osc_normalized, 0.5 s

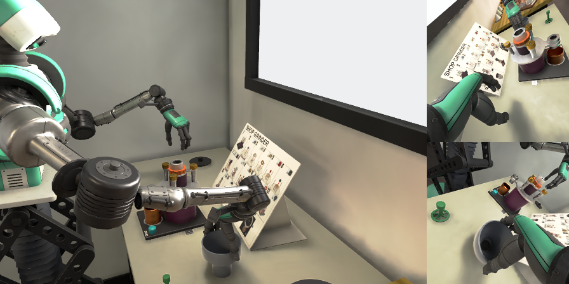R 452 -302 88, 0 0 -100, -26 97 0, 96, tips 15 -11 123, 21 108 123, 4 105 125, -13 100 121, -28 100 105. L 483 210 193, 0 0 -100, -50 87 0, 60, tips 15 -9 124, 24 -84 125, 7 -84 125, -10 -40 66, -21 -39 60. Base. Camera 172 -972 651, 34 87 -35, 93 -37 -2

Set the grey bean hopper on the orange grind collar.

[-0.011, 0.137, 0.258, -0.005, 0.000, -0.126, -0.82, 0.000, 0.000, 0.000, 0.000, 0.000, 0.000, 0.000, 0.000, 0.000, 0.000, 0.000, 0.000, 0.000, 0.000, 0.000, 0.000, 0.000, 0.000, 0.000, 0.000, 0.000, -0.25, 0.000, 0.000, 0.000, 0.000, 0.000, 0.000, 0.000, 0.000, 0.000, 0.000, 0.000, 0.000, 0.000, 0.000, 0.000, 0.000, 0.000, 0.000]
